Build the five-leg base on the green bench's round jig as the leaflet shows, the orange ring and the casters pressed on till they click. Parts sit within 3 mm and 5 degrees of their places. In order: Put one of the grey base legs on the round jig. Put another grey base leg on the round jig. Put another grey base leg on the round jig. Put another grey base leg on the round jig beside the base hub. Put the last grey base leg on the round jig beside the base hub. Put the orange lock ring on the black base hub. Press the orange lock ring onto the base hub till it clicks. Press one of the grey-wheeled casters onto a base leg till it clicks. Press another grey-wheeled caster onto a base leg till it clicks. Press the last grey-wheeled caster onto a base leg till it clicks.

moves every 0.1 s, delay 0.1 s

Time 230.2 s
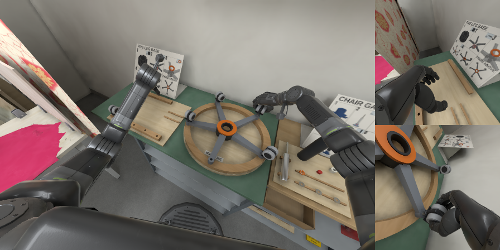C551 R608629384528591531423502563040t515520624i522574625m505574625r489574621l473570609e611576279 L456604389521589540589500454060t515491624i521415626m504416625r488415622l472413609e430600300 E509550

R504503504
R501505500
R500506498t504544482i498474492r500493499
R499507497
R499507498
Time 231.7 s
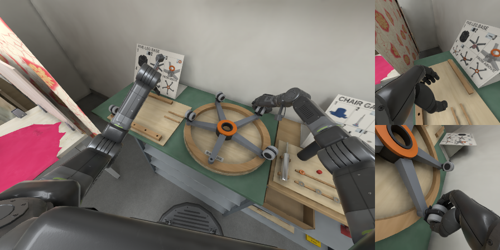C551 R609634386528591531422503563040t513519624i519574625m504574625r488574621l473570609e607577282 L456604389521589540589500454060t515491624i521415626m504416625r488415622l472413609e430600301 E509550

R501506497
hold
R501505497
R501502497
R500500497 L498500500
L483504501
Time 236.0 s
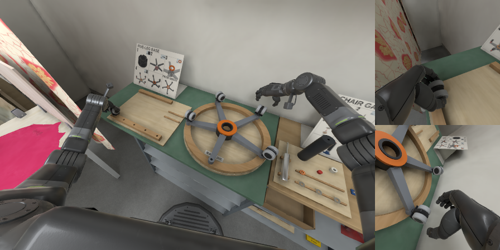C551 R609617385529591530422503563069t515505624i521588625m504588625r488589622l472590609e613569280 L387641397522589540588500453044t515485625i521426626m504425626r488426622l472424610e405600286 E509550

Lt501482496i500508498m500505498r500502499l500506500
Lt503464490i499516496m500510497r500504499
Lt505453482i499523493m500513496r500506499
Lt504456483i499524493
Lt504455482i500526492m501515495r501507499l501502500
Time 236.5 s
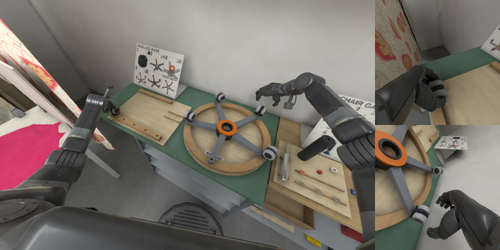C551 R609617385529591530422503563069t515505624i521588625m504588625r488589622l472590609e613569280 L387641397522589540588500453040t516480624i520426625m503426625r487426622l472429610e405600286 E509550

hold
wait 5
L500497499
hold
hold
hold
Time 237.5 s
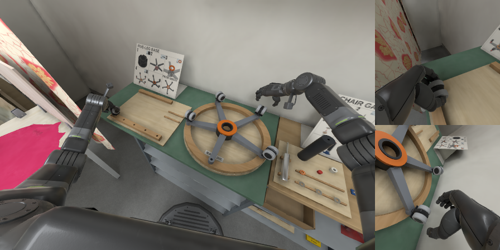C551 R609617385529591530422503563069t515505624i521588625m504588625r488589622l472590609e613569280 L387641397522589540588500453040t516481624i522426625m504426625r488426622l473430610e405600286 E509550

L501480499e494493501
L502463498500501500500
L511455493500506500500
L522461485500512500500
L534471479500517500500
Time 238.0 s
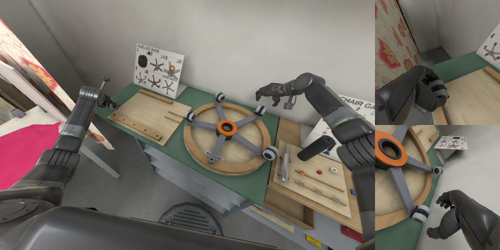C551 R609617385529591530422503563069t515505624i521588625m504588625r488589622l472590609e613569280 L392626394525589538584500446040t516481624i522426625m504426625r488426622l473430610e400597283 E509550

L540483475500519500500
L545493473500520500500
L545497473500520500500e488502480
L546499473499520499500
L546499472499520499500
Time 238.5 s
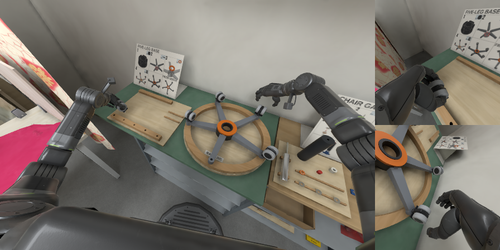C551 R609617385529591530422503563069t515505624i521588625m504588625r488589622l472590609e613569281 L414622381535589528561501421040t516481624i522426625m504426625r488426622l473430610e393599273 E509550

L545500472500520500500t502455482m500515496r500507498
L545499473500520500500
L546499473500520499500
L546499473500520499500
L546499472500520500500
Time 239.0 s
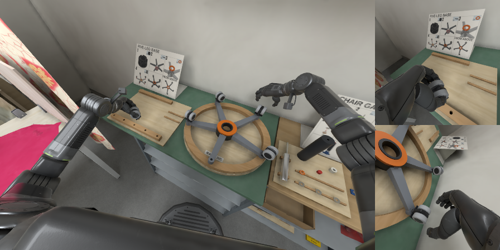C551 R609617385529591530422503563069t515505624i521588625m504588625r488589622l472590609e613569281 L437622367543589514531500405040t516481624i522426625m504426625r488427622l473430610e391600268 E509550

L546499473500520500500
L546498473500520499500
L546499473499520499500
L546498473500520500500
L546498473500520500500
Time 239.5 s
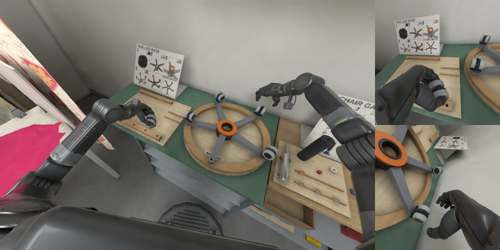C551 R609617385529591530422503563069t515505624i521588625m504588625r488589622l472590609e613569281 L461622354545589498496500400040t516481624i522426625m504426625r488427622l473430610e393602268 E509550

L545499473500519500500
L545499474500519499500
L546498473500519499500
L546498473500520500500
L546498473500520500500
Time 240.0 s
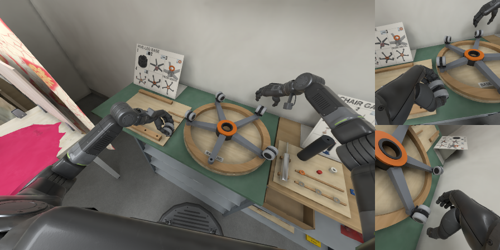C551 R609617385529591530422503563069t515505624i521588625m504588625r488589622l472590609e613569281 L484622340542589483462500407040t516481624i522426625m504426625r488427622l473430610e400605274 E509550

L546498474500519500500
L546499473500519500500
L545499473500519499500
L546499473500520499500
L546499473500519500500t501455481
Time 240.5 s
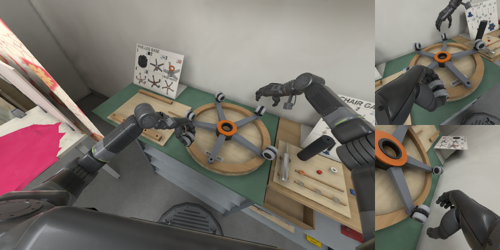C551 R609617385529591530422503563069t515505624i521588625m504588625r488589622l472590609e612569281 L508622326534589470433500426040t516481624i522426625m504426625r488427622l473430610e413609283 E509550

L545500473500519500500
L544501474500518500500
L538501477500515500500
L530500482500511499500
L516500489
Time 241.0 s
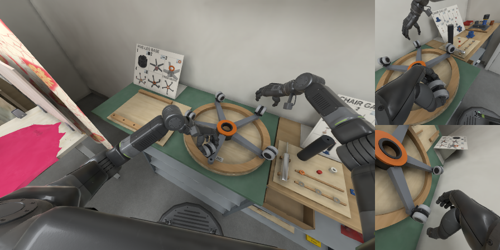C551 R609617385528591530422503563069t515505624i521588625m504588625r488589622l472590609e612569281 L529623313523589461414500449040t515481624i522426625m504426626r488426622l473430610e430610290 E509550

hold
L499499499500500500500
hold
hold
L499503500499500501500
